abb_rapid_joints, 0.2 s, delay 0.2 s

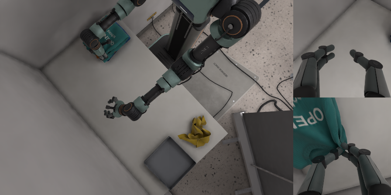R joints 6 -4 83 1 -92 -77, 441 -185 109, -4 10 -99, 21 97 9, 0, tips 0 -6 145, 12 4 146, -12 4 146. L joints 23 -4 58 32 -60 26, 622 80 154, 37 -52 -77, -81 -58 0, 38, tips 0 28 146, 12 -27 146, -12 -27 147. Torso joints 942. Base. Camera 512 272 1322, -7 -7 -99, -74 67 0
T_ROB_R: MoveAbsJ [5.9,-4.4,83.5,1.4,-91.6,-77.4], vmax, fine, tool0;
T_ROB_R: g_MoveTo 0.0;
T_ROB_R: Set_thumb [0.0,-6.0,144.9];
T_ROB_R: Set_index [11.5,4.3,146.5];
T_ROB_R: Set_middle [-11.5,4.3,146.2];
T_ROB_L: MoveAbsJ [23.4,-3.9,58.4,32.2,-60.2,25.6], vmax, fine, tool0;
T_ROB_L: g_MoveTo 37.7;
T_ROB_L: Set_thumb [0.0,28.2,145.8];
T_ROB_L: Set_index [11.5,-26.8,146.4];
T_ROB_L: Set_middle [-11.5,-26.5,146.6];
Set_torso [941.6];
Set_base [0.0,0.0,0.0];

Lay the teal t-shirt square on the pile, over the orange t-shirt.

T_ROB_R: MoveAbsJ [8.0,-4.5,80.4,2.8,-90.9,-78.1], vmax, fine, tool0;
T_ROB_R: Set_thumb [0.0,21.4,127.2];
T_ROB_R: Set_index [11.5,-18.0,133.8];
T_ROB_R: Set_middle [-11.5,-17.9,134.1];
T_ROB_L: g_MoveTo 38.2;
T_ROB_L: Set_thumb [0.0,28.5,145.9];
T_ROB_L: Set_index [11.5,-27.1,146.5];
T_ROB_L: Set_middle [-11.5,-26.8,146.7];
Set_base [-0.2,-0.1,0.0];
